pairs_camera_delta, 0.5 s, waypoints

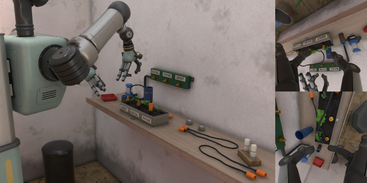R -24 -93 1530, 16 92 37, -67 37 -65, 32, tips 0 -25 129, 23 102 129, 0 24 131, -23 100 131. L -196 -27 1530, 66 68 33, -9 -37 93, 53, tips 0 36 145, 23 -101 131, 0 -35 147, -23 -103 129. Base. Camera 1349, 1 -97 -25

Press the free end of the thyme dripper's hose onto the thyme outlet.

R: position x=+0 y=+0 z=+0 grip=+1 thumb thumb_x=+0 thumb_y=+0 thumb_z=+0 index index_x=+0 index_y=+0 index_z=+0 middle middle_x=+0 middle_y=+0 middle_z=+0 ring ring_x=+0 ring_y=+4 ring_z=-4 | L: position x=-6 y=+14 z=-1 rotation rx=-6.7 ry=-6.0 rz=-3.1 grip=-1 thumb thumb_x=+0 thumb_y=+0 thumb_z=+0 index index_x=+0 index_y=-2 index_z=-1 middle middle_x=+0 middle_y=+0 middle_z=+0 ring ring_x=+0 ring_y=+0 ring_z=+0 | base forward=+0 left=+0 turn_left=+0.0
